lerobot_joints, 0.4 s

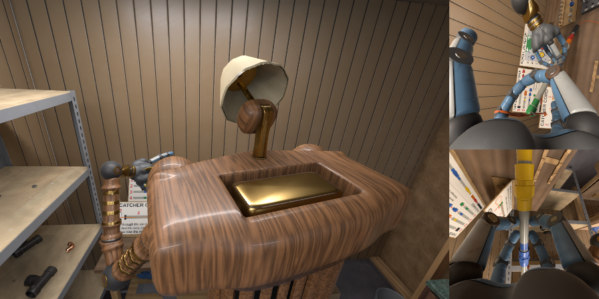R joints 27 48 -71 104 65 -77 -67, 634 147 316, 5 63 -77, -65 61 45, 30, tips 0 -25 178, 25 0 178, 0 25 178, -24 -1 178. L joints 65 31 -37 135 82 -95 55, 586 264 556, 56 -70 -44, -83 -49 -27, 0, tips 0 7 163, 121 0 174, 0 -8 162, -121 0 174. Torso joints 563. Base. Camera -453 298 1127, 86 -33 -39, -33 -94 5
{"right_j1.pos": 27.0, "right_j2.pos": 47.7, "right_j3.pos": -71.4, "right_j4.pos": 104.5, "right_j5.pos": 64.6, "right_j6.pos": -76.8, "right_j7.pos": -66.8, "right_grip.pos": 15, "right_thumb_x.pos": 0.0, "right_thumb_y.pos": -24.7, "right_thumb_z.pos": 178.2, "right_index_x.pos": 24.7, "right_index_y.pos": 0.3, "right_index_z.pos": 178.4, "right_middle_x.pos": 0.0, "right_middle_y.pos": 25.0, "right_middle_z.pos": 178.1, "right_ring_x.pos": -24.4, "right_ring_y.pos": -0.6, "right_ring_z.pos": 178.1, "left_j1.pos": 65.2, "left_j2.pos": 31.0, "left_j3.pos": -37.0, "left_j4.pos": 135.1, "left_j5.pos": 82.0, "left_j6.pos": -95.5, "left_j7.pos": 54.9, "left_grip.pos": 0, "left_thumb_x.pos": 0.0, "left_thumb_y.pos": 7.0, "left_thumb_z.pos": 162.7, "left_index_x.pos": 120.9, "left_index_y.pos": 0.0, "left_index_z.pos": 174.4, "left_middle_x.pos": -0.2, "left_middle_y.pos": -8.0, "left_middle_z.pos": 162.5, "left_ring_x.pos": -120.8, "left_ring_y.pos": 0.0, "left_ring_z.pos": 174.3, "t1.pos": 562.6, "forward.pos": 0.0, "left.pos": 0.0, "turn_left.pos": 0.0}

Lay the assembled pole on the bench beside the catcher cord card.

{"right_j1.pos": 19.7, "right_j2.pos": 49.9, "right_j3.pos": -72.8, "right_j4.pos": 98.0, "right_j5.pos": 60.6, "right_j6.pos": -77.3, "right_j7.pos": -63.6, "right_grip.pos": 8, "right_thumb_x.pos": 1.0, "right_thumb_y.pos": -15.7, "right_thumb_z.pos": 174.2, "right_index_x.pos": 11.9, "right_index_y.pos": -7.1, "right_index_z.pos": 171.7, "right_middle_x.pos": -6.5, "right_middle_y.pos": 15.0, "right_middle_z.pos": 173.1, "right_ring_x.pos": -15.0, "right_ring_y.pos": 5.5, "right_ring_z.pos": 173.6, "left_j1.pos": 70.4, "left_j2.pos": 23.7, "left_j3.pos": -36.8, "left_j4.pos": 131.9, "left_j5.pos": 76.5, "left_j6.pos": -98.0, "left_j7.pos": 45.8, "left_grip.pos": 0, "left_thumb_x.pos": 0.0, "left_thumb_y.pos": 4.2, "left_thumb_z.pos": 160.3, "left_index_x.pos": 121.6, "left_index_y.pos": 0.0, "left_index_z.pos": 174.6, "left_middle_x.pos": -0.1, "left_middle_y.pos": -3.4, "left_middle_z.pos": 159.0, "left_ring_x.pos": -120.9, "left_ring_y.pos": 0.0, "left_ring_z.pos": 174.3, "t1.pos": 562.6, "forward.pos": -0.1, "left.pos": -0.1, "turn_left.pos": 0.0}
